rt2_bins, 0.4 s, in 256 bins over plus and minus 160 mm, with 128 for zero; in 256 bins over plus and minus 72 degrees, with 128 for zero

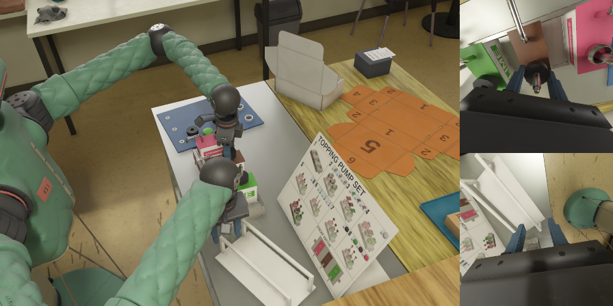R 640 -300 201, 0 0 -100, -99 -17 0, 46. L 703 63 142, 0 0 -100, 35 94 0, 45. Camera 597 -959 1082, 8 73 -68, 99 -16 -6

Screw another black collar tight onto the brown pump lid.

0 128 128 128 128 128 128 149 128 128 128 128 128 63 116
